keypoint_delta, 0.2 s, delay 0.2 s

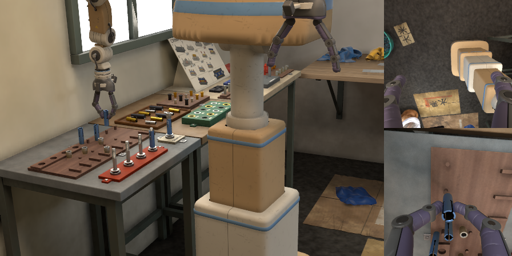R -347 564 1973, -1 100 1, 90 1 -43, 12, tips 0 -14 145, 0 14 146. L 231 226 1148, 0 100 0, -84 0 54, 126, tips 0 75 146, 0 -74 147. Base. Camera 641, -1 30 95, 100 3 0

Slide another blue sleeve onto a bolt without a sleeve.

R545477421510500490491500508t500510496i500484494 L500500499501500501501501501 B500500500
